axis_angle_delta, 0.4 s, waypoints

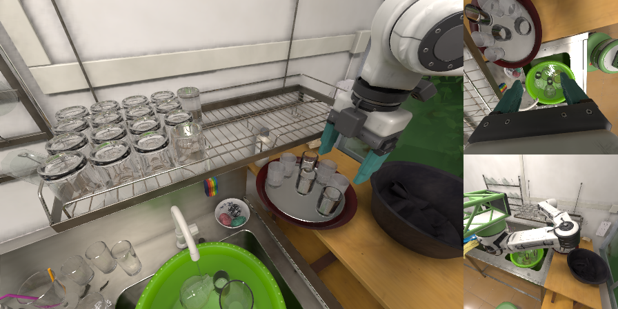R 753 -109 771, 6 -1 -100, -98 -18 -6, 76. Base. Head -15 38. Camera 525 173 1015, 76 -21 -62, -26 -97 0

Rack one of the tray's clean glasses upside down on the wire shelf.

position: 0.4 -5.1 -9.4; rotation: -0.85 -0.25 0.47 25.9
base: 0.0 0.0 0.0
